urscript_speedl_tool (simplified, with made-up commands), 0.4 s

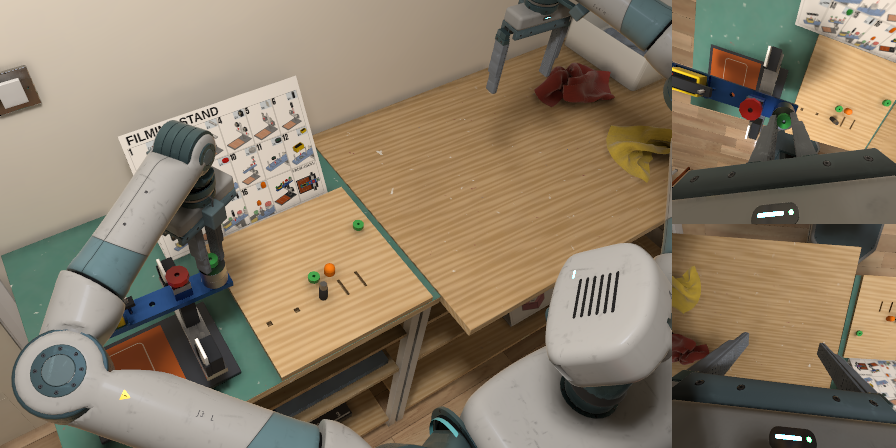R 401 775 1062, 0 100 0, -90 0 -44, 128. L -202 858 639, 0 100 -1, 54 0 84, 24. Camera 1123, 1 76 64, 100 -2 0

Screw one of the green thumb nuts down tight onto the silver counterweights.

right: speedl(in_tool([0.000, 0.001, 0.000, 0.00, 0.00, 0.00]), a=5)
right: rq_move(0)
left: speedl(in_tool([0.000, -0.001, 0.000, 0.00, 0.00, 0.01]), a=5)
left: rq_move(255)
